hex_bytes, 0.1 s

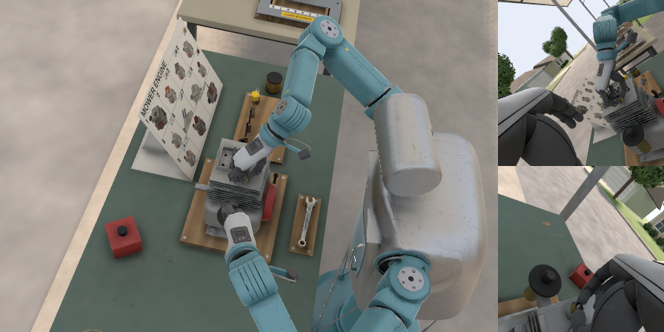R 91 1167 801, -4 100 -1, -91 -5 -42, 2, tips 15 33 107, 18 58 109, 7 44 64. L 62 1042 565, -8 94 33, 22 34 -91, 82, tips 15 2 125, 21 -96 126, 4 -96 125. Base. Camera 2169, 7 81 58, 100 -9 0

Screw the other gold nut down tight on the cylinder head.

8058017F181A8136BAF3E7FE7EF8017F780D801800800800800800800800800800244800800800800800800800800800800800800
